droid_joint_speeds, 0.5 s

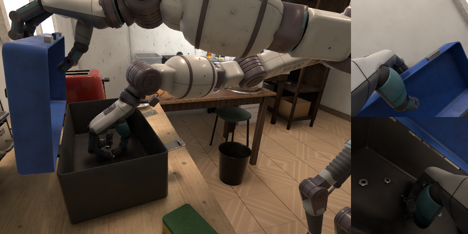R joints 104 0 -44 30 33 -60 15, 1082 -20 4, 1 0 -100, 99 13 1, 0, tips 24 47 133, 28 66 135, 9 55 83. L joints 121 3 -73 28 48 -29 29, 1189 -2 302, 60 -12 -79, -78 14 -61, 65, tips 22 -16 153, 29 -101 154, 6 -100 155. Torso joints 410. Camera 1040 543 361, -25 -89 -39, -96 26 1

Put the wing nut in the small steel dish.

[0.01, 0.01, 0.01, 0.04, 0.00, -0.04, 0.01, 1.00, 0.000, 0.000, 0.000, 0.000, 0.000, 0.000, 0.000, 0.001, -0.003, 0.00, 0.00, 0.00, 0.01, 0.00, 0.00, 0.01, 0.46, 0.000, 0.000, 0.000, 0.002, 0.001, 0.002, 0.000, 0.000, 0.000, 0.000]
